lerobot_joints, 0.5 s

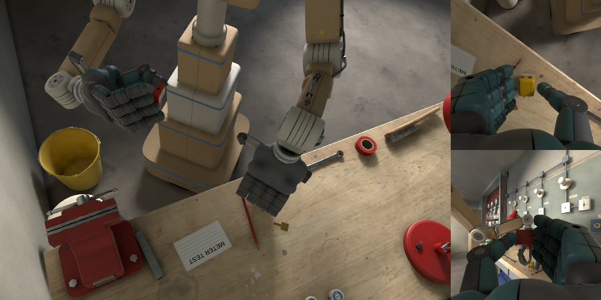R joints 24 1 62 116 -88 -6, 514 43 1140, -3 91 40, 100 4 -1, 33, tips 0 -32 179, 43 26 184, 14 27 184, -14 27 184, -43 26 184. L joints 23 27 88 28 -105 -4, 537 365 947, 8 -2 -100, -98 17 -8, 49, tips 0 38 180, 43 -36 183, 14 -36 183, -14 -36 183, -43 -36 183. Torso joints 663. Camera 916 290 1707, -51 -7 -86, -34 93 13
{"right_j1.pos": 24.1, "right_j2.pos": 1.0, "right_j3.pos": 62.3, "right_j4.pos": 116.5, "right_j5.pos": -88.2, "right_j6.pos": -5.9, "right_grip.pos": 21, "right_thumb_x.pos": 0.0, "right_thumb_y.pos": -32.1, "right_thumb_z.pos": 179.3, "right_index_x.pos": 42.7, "right_index_y.pos": 26.5, "right_index_z.pos": 183.5, "right_middle_x.pos": 14.2, "right_middle_y.pos": 26.5, "right_middle_z.pos": 183.5, "right_ring_x.pos": -14.2, "right_ring_y.pos": 26.6, "right_ring_z.pos": 183.6, "right_little_x.pos": -42.7, "right_little_y.pos": 26.4, "right_little_z.pos": 183.5, "left_j1.pos": 23.1, "left_j2.pos": 26.5, "left_j3.pos": 88.0, "left_j4.pos": 28.0, "left_j5.pos": -105.4, "left_j6.pos": -3.7, "left_grip.pos": 31, "left_thumb_x.pos": 0.0, "left_thumb_y.pos": 38.5, "left_thumb_z.pos": 179.9, "left_index_x.pos": 42.7, "left_index_y.pos": -36.2, "left_index_z.pos": 183.2, "left_middle_x.pos": 14.2, "left_middle_y.pos": -36.2, "left_middle_z.pos": 183.2, "left_ring_x.pos": -14.2, "left_ring_y.pos": -36.2, "left_ring_z.pos": 183.2, "left_little_x.pos": -42.7, "left_little_y.pos": -36.2, "left_little_z.pos": 183.2, "t1.pos": 662.9}

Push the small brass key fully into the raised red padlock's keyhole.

{"right_j1.pos": 24.2, "right_j2.pos": 1.0, "right_j3.pos": 62.3, "right_j4.pos": 116.5, "right_j5.pos": -88.2, "right_j6.pos": -5.9, "right_grip.pos": 12, "right_thumb_x.pos": 0.0, "right_thumb_y.pos": -8.1, "right_thumb_z.pos": 171.3, "right_index_x.pos": 42.7, "right_index_y.pos": 14.2, "right_index_z.pos": 179.9, "right_middle_x.pos": 14.2, "right_middle_y.pos": 13.0, "right_middle_z.pos": 179.0, "right_ring_x.pos": -14.2, "right_ring_y.pos": 13.1, "right_ring_z.pos": 179.0, "right_little_x.pos": -42.7, "right_little_y.pos": 14.2, "right_little_z.pos": 179.9, "left_j1.pos": 22.7, "left_j2.pos": 25.9, "left_j3.pos": 87.0, "left_j4.pos": 27.2, "left_j5.pos": -104.0, "left_j6.pos": -4.3, "left_grip.pos": 27, "left_thumb_x.pos": 0.0, "left_thumb_y.pos": 34.1, "left_thumb_z.pos": 179.7, "left_index_x.pos": 42.7, "left_index_y.pos": -34.2, "left_index_z.pos": 183.2, "left_middle_x.pos": 14.2, "left_middle_y.pos": -34.2, "left_middle_z.pos": 183.2, "left_ring_x.pos": -14.2, "left_ring_y.pos": -34.2, "left_ring_z.pos": 183.2, "left_little_x.pos": -42.7, "left_little_y.pos": -34.2, "left_little_z.pos": 183.2, "t1.pos": 663.0}
